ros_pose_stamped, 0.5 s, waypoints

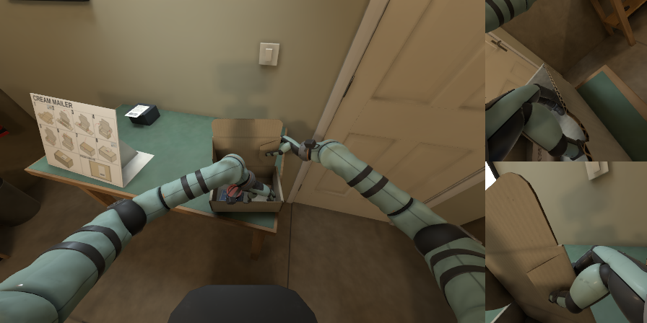R 560 -87 159, -7 90 -42, 100 8 0, 3, tips 13 20 104, 17 35 103, 4 36 103. L 436 -65 14, 0 -1 -100, 0 100 -1, 53, tips 12 -6 104, 18 -71 105, 4 -70 105. Base. Head 0 40. Camera 147 -1 556, 67 0 -74, 0 -100 0
right_pose: {position: {x: 0.5600, y: -0.0874, z: 0.1585}, orientation: {x: -0.570, y: -0.621, z: -0.366, w: 0.394}}
right_gripper: {position: 0.0031}
right_thumb: {thumb_x: 0.0135, thumb_y: 0.0199, thumb_z: 0.1038}
right_index: {index_x: 0.0173, index_y: 0.0354, index_z: 0.1030}
right_middle: {middle_x: 0.0037, middle_y: 0.0357, middle_z: 0.1030}
left_pose: {position: {x: 0.4356, y: -0.0647, z: 0.0142}, orientation: {x: 0.002, y: 1.000, z: -0.005, w: 0.001}}
left_gripper: {position: 0.0526}
left_thumb: {thumb_x: 0.0124, thumb_y: -0.0055, thumb_z: 0.1037}
left_index: {index_x: 0.0180, index_y: -0.0712, index_z: 0.1051}
left_middle: {middle_x: 0.0037, middle_y: -0.0703, middle_z: 0.1046}
base: {forward: 0.0000, left: 0.0000, turn_left: 0.000}
head: {pan: 0.000, tilt: 0.699}

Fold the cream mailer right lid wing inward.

right_pose: {position: {x: 0.5548, y: -0.0925, z: 0.1576}, orientation: {x: -0.575, y: -0.620, z: -0.364, w: 0.391}}
right_gripper: {position: 0.0128}
right_thumb: {thumb_x: 0.0134, thumb_y: 0.0143, thumb_z: 0.1036}
right_index: {index_x: 0.0194, index_y: 0.0412, index_z: 0.1042}
right_middle: {middle_x: 0.0035, middle_y: 0.0431, middle_z: 0.1038}
left_pose: {position: {x: 0.4355, y: -0.0636, z: 0.0057}, orientation: {x: 0.002, y: 1.000, z: -0.006, w: 0.000}}
left_gripper: {position: 0.0511}
left_thumb: {thumb_x: 0.0123, thumb_y: -0.0074, thumb_z: 0.1042}
left_index: {index_x: 0.0181, index_y: -0.0707, index_z: 0.1053}
left_middle: {middle_x: 0.0034, middle_y: -0.0712, middle_z: 0.1050}
base: {forward: 0.0000, left: -0.0003, turn_left: 0.000}
